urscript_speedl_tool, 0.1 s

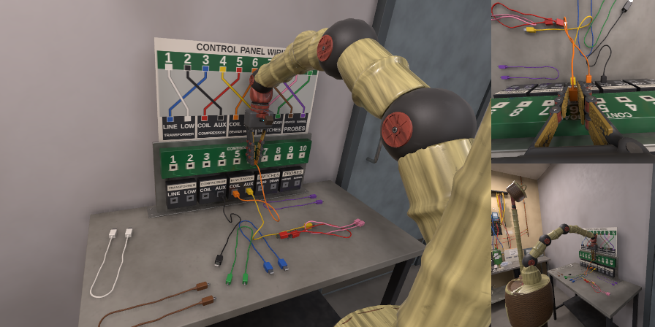R 65 393 958, 0 100 -1, -92 0 -39, 18. Base. Camera 612, 3 40 92, 100 -8 0

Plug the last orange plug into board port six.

speedl(in_tool([-0.022, 0.000, -0.005, -0.02, -0.03, -0.01]), a=5)
rq_move(255)
set_base([-0.003, 0.000, 0.00])
